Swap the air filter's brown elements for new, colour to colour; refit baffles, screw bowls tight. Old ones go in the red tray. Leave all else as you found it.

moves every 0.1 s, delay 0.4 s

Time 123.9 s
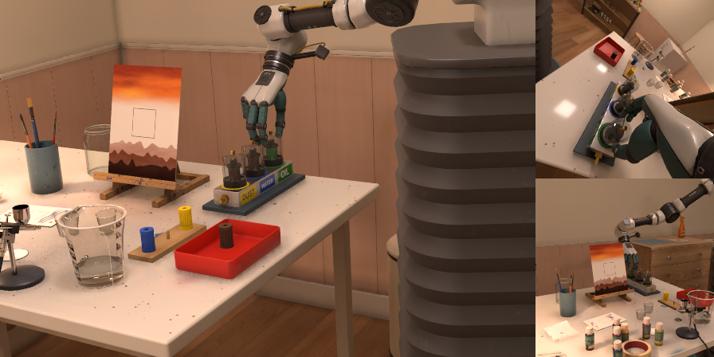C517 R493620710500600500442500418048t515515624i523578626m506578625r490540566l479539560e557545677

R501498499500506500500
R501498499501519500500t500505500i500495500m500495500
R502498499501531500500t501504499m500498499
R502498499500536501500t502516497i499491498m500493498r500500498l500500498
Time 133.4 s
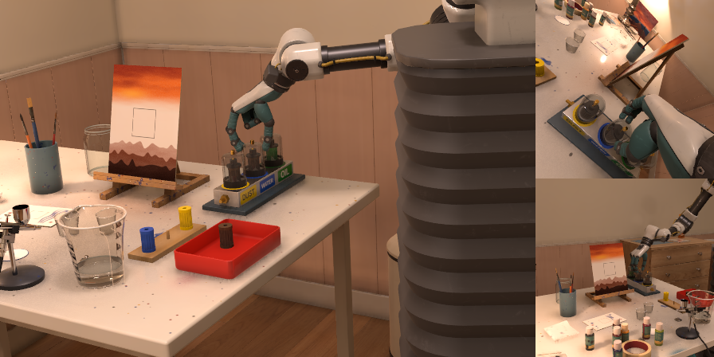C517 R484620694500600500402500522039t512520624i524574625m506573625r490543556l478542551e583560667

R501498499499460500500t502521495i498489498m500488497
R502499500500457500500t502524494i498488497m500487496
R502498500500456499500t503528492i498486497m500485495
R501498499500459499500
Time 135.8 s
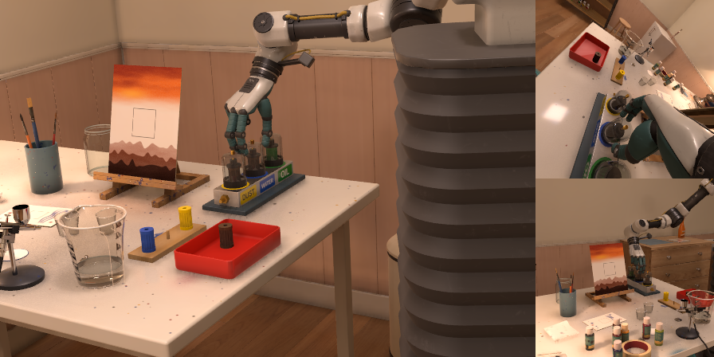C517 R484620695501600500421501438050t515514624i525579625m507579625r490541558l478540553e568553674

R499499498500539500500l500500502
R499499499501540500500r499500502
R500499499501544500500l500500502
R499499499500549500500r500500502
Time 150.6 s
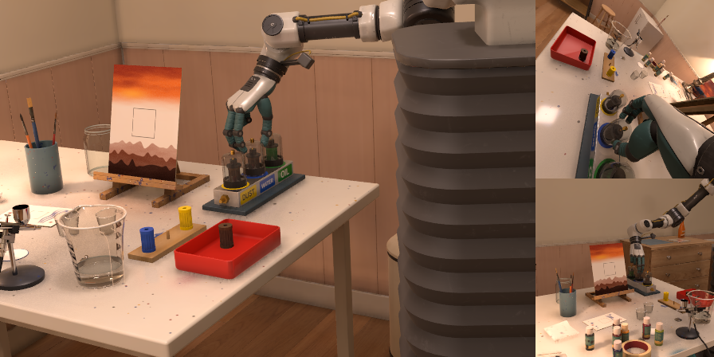C517 R484619694500600501425500433040t515519624i524574626m506574625r490541557l478541551e565552673

R501498499500493499500
hold
hold
R502498499500502500500t499513497i499492498m500494498
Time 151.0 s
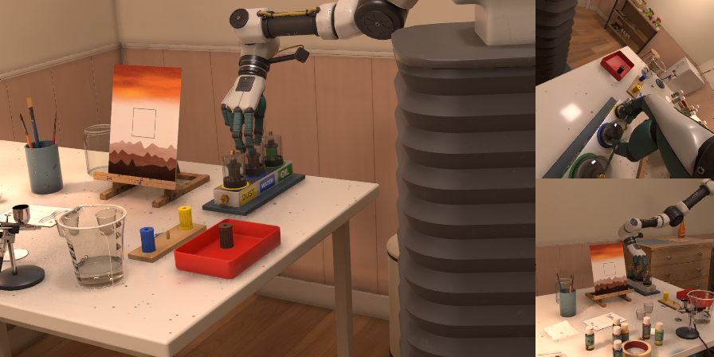C517 R484619694499600500466500406040t516519624i524574626m506574625r490542556l478542551e548549669

R501498499500503500500t500503500i500498500m500498500
R501498499500506500500t500499500i500502500m500501500
R501498499500512500500t501497500i500504500m500503500
R502498500501526500500t501497500i500504500m500504500
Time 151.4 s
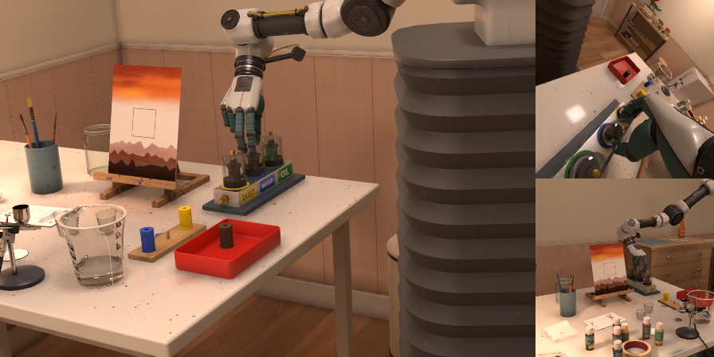C517 R484619694500600500472500404040t516519624i524574626m506573625r490543556l478542551e545548669

R502498499501539500500
R502498498500543500500t500499500r500499501l500499501
R501498497499543501500
R500498498500542501500r500499502l500499501
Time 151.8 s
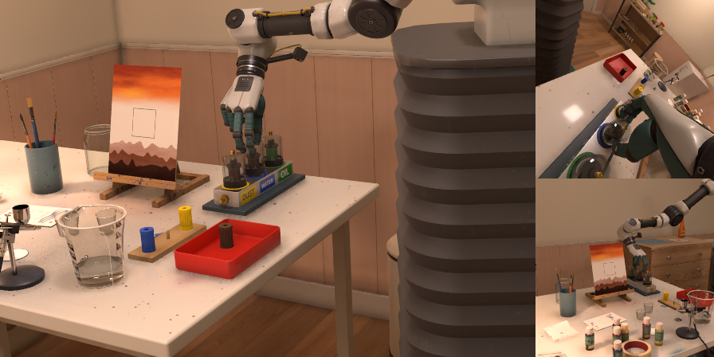C517 R484619694500600500462500407044t515517624i524577626m506576626r490543556l478542551e549549670

R500498498500540501500t499500500i499500500l500500501
R500498498500539501500r500499506l501498505
R500499498500538501500i499499500r500499504l501499504
R499499498500539501500
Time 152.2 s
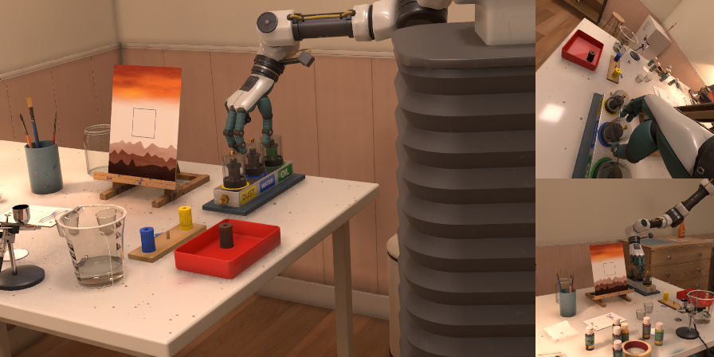C517 R484619695501600500413501451049t516515624i525579626m506578626r490542557l478541551e575553674

R499499498500539500500r500500502l500500502
R500499499500541500500
R500499499501546499500r500500502l500500502
R499499499501551499500r500500502l500500502
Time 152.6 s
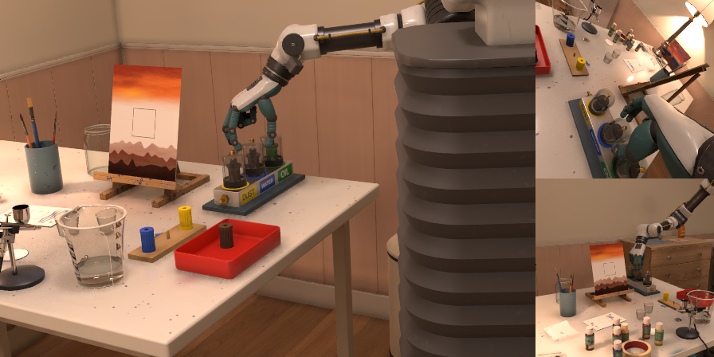C517 R484618694500600500400500499049t515515624i524579626m506578626r490541561l479540555e583557670

R499500499500554499500
R500500499500556499500r500500502
R500499499501556499500
R500499499501556499500r500499501l501499501
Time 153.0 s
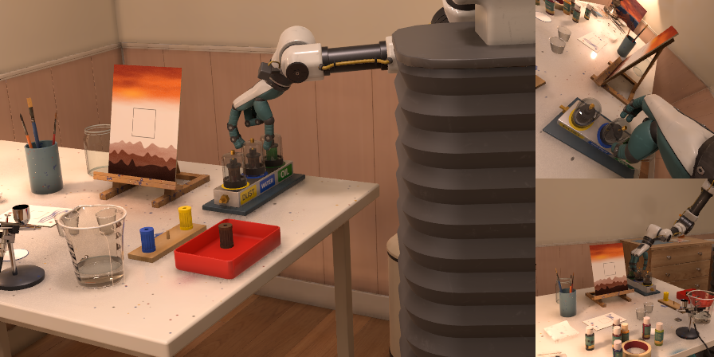C517 R484618694500600500423500564048t515515624i523578626m506578626r490541564l478540558e579568654

R500499499500556499500
R500499498500550499500
R500498497500530498500
R501497498500511499500
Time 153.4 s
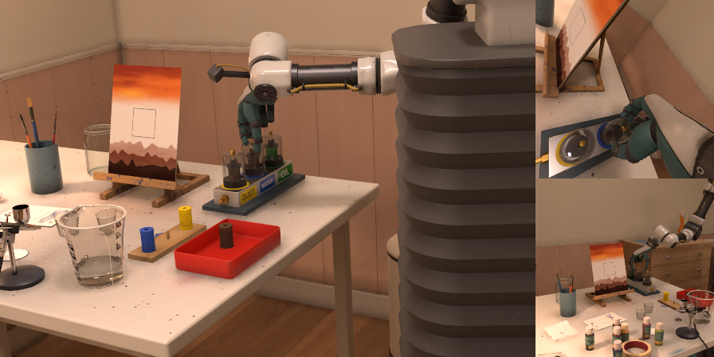C517 R484618694499600500484500599048t515515624i523578626m506578626r490541566l478540559e565571643

hold
hold
R501498499500498499500t500505500i500494500m500494500
R500499499500493499500
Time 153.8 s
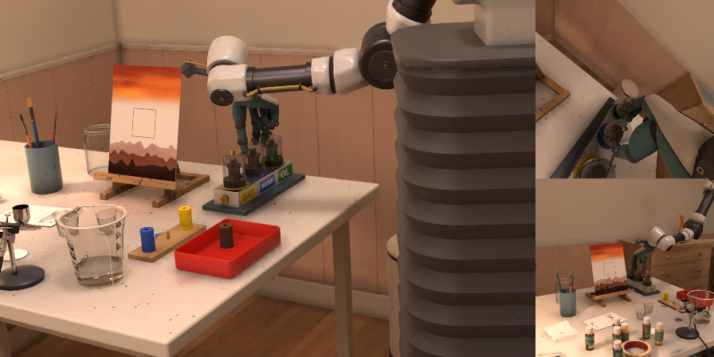C517 R484619694500600500548500588048t515515624i523578626m506578626r490540566l479539560e546567639

R500499499500474500500t500501500i500494500m500494500
R500499499499455500500t500503499i500497499m500498499
R501499499500446500500t500511498i500494499m500495498r500501498l500501498
R501498498500444501500t501519496i499491498m500492497r500500497l500500497
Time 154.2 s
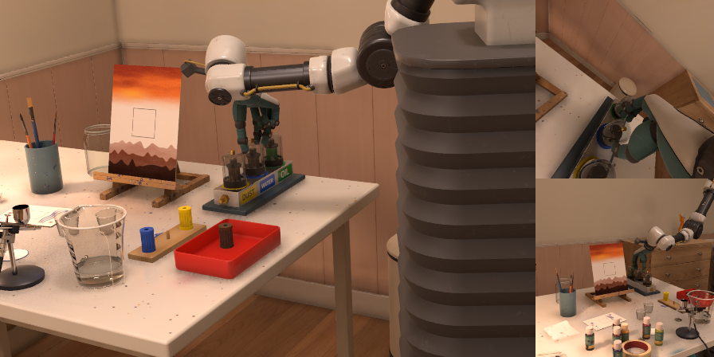C517 R484618694500600500549500587046t515516624i523577626m506577626r490540566l479539560e546567639

R501498498500443501500t501521496i499490498m500491497l501500497
R501498499500444500500i499489498m500490497r500500497l501500497
R501498499500447500500t500520496r500500497
R501498499499449501500i499488498l500500498
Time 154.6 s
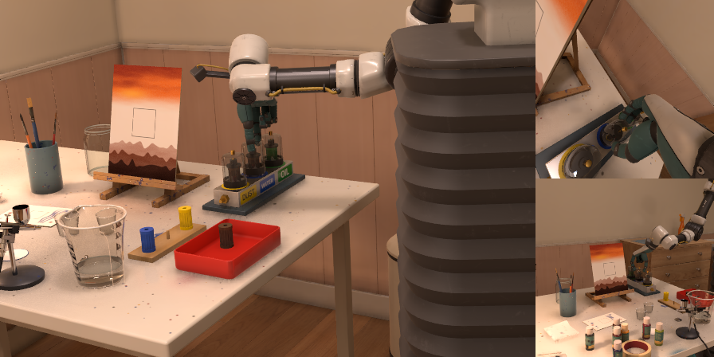C517 R484619694501600500496500600042t516517624i524574625m506574625r490540566l479539559e561571642

R501498499499454501500r499500497l500500498
R501498499499458500500
R501498499500461500500m500489497r500501497l500501498
R501498499500462500500
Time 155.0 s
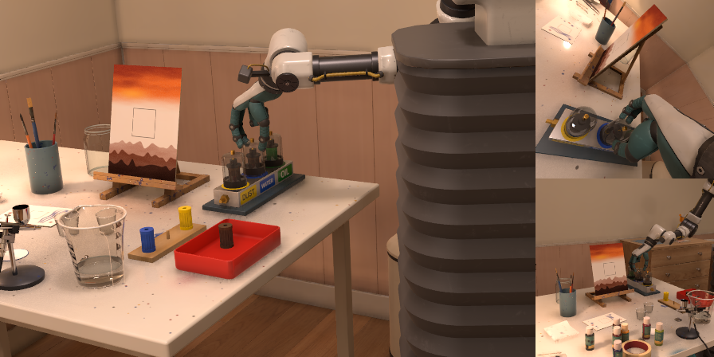C517 R484619694501600501424500565040t516519624i524574626m506574625r491540562l479539555e580567655

R501498499499462499500
R501499500499462499500r500501499l500501499
R501499500499461499500
R501498500500459500500
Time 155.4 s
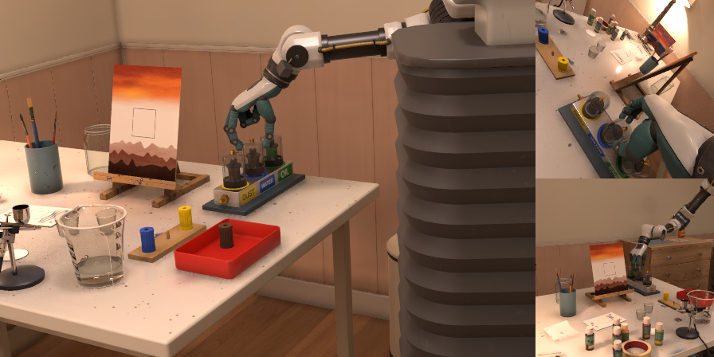C517 R484618694500600501400500506040t515519624i524574626m506574625r490540559l479540553e584558669

R501498499500458500500t502519496r499501499l500501499
R501498500500459499500
R501498500500459499500
R501498499500465499500
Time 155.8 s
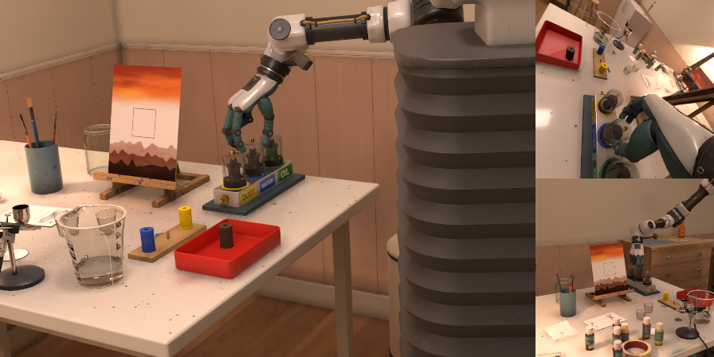C517 R484618694500600501412501452040t515519624i524574626m506574625r490541557l478541552e574553674

R501498498500481499500
R502498498500494499500
R502498499
hold
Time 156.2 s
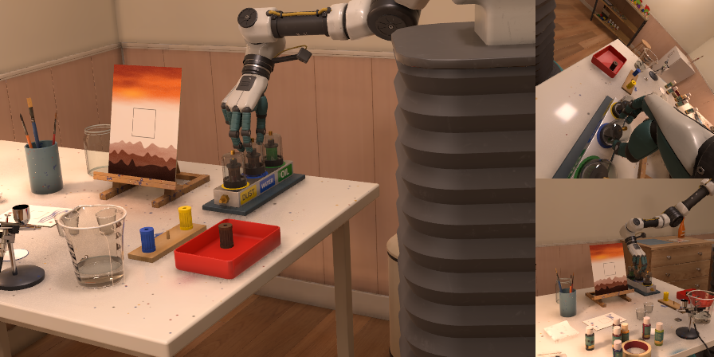C517 R484618694499600500462500408040t516519624i524574626m506574625r490542556l478542551e547548669

hold
R502498499500501500500t500512498i499493499m500494499
R502498499500503500500t500502500i500499500m500499500
R502498499500506500500t500498500i500502500m500502500
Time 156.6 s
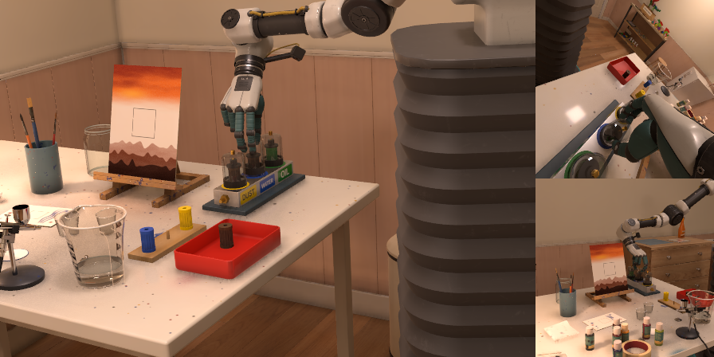C517 R484618694500600500472500404040t516519624i524573626m506573625r490542556l478542551e544547669

R502498499501512500500t501497500i500504500m500504500
R501499500501526500500t501497500
R501498499501539501500i500502500
R502497498500543501500t500499500i500502500r500499502l500499501
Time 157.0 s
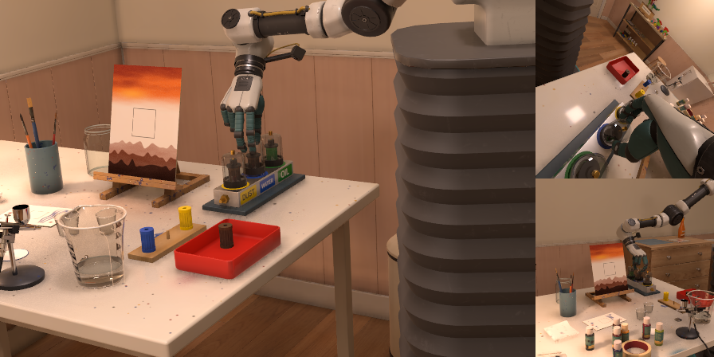C517 R484618694500600500469500405042t516518624i524574626m506574626r490542556l478542551e546548669

R501497498499542501500
R500498498500542501500l500500501
R500499498500540501500r500500501l501500501
R500499498500539501500
